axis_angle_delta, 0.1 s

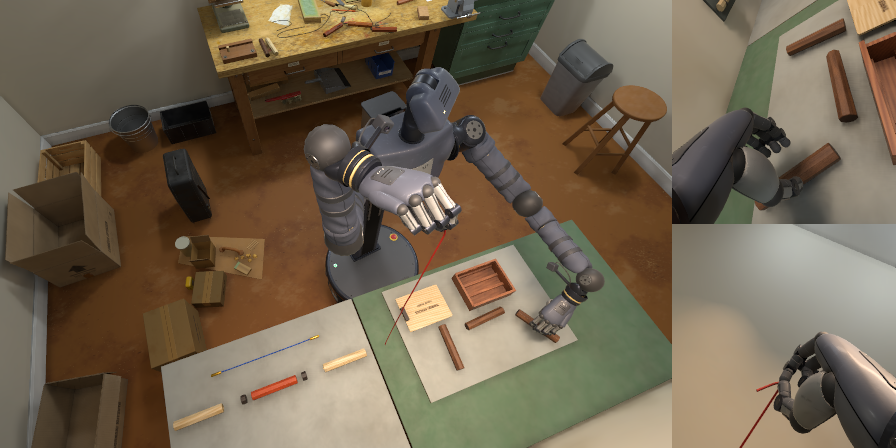R 498 -321 1704, 77 28 -57, 54 20 82, 0, tips 17 41 107, 19 51 108, 6 45 63, -10 43 56, -22 42 51. L 669 199 919, 0 0 -100, -32 95 0, 41, tips 15 -19 125, 21 -75 126, 4 -75 125, -13 -75 121, -28 -77 110. Base. Camera 647 -580 2170, -44 23 -87, 47 88 0

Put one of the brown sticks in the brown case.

right position: 0.0 0.0 0.0; gripper: 0.0; thumb: 0.4 2.1 -1.6; index: 0.4 -1.8 -1.4; middle: 0.0 0.0 0.1; ring: 0.0 0.0 0.0; little: 0.0 0.0 0.0
left position: 0.0 0.0 0.0; gripper: 4.0; thumb: 0.0 0.0 0.0; index: 0.0 0.0 0.0; middle: 0.0 0.0 0.1; ring: 0.0 0.1 0.0; little: 0.0 0.0 0.0
base: 0.0 0.0 0.0
